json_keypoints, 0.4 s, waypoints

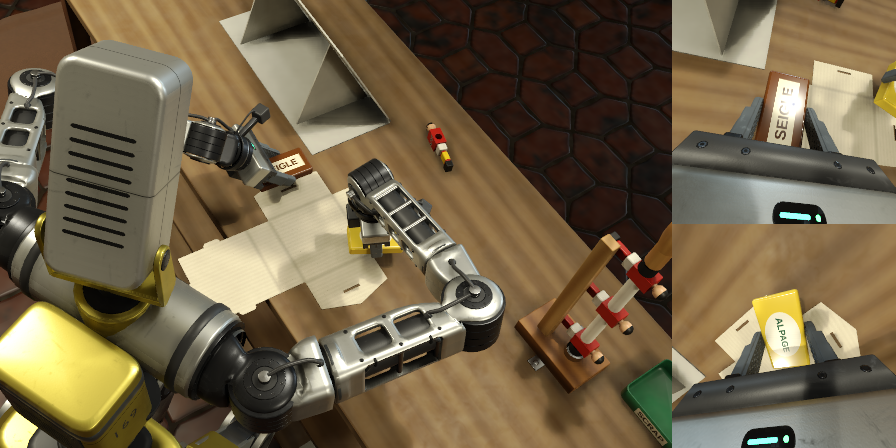R 484 -174 61, 19 -8 -98, -80 -59 -11, 55. L 508 49 71, 60 -35 -72, -50 -87 1, 57. Base. Camera -257 -406 1284, 50 21 -84, 52 -85 10
{"right": {"points": [461.3, -164.5, 178.8, 514.5, -151.4, 65.5, 454.4, -196.1, 57.2]}, "left": {"points": [435.9, 91.7, 157.2, 488.4, 15.9, 71.2, 527.1, 82.7, 70.6]}, "base": [0.0, 0.0, 0.000]}

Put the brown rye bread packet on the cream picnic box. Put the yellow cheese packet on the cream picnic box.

{"right": {"points": [432.4, -127.7, 176.4, 475.9, -104.7, 62.2, 436.8, -156.6, 55.5]}, "left": {"points": [438.5, 96.0, 158.0, 495.3, 25.9, 72.0, 527.6, 84.8, 71.5]}}
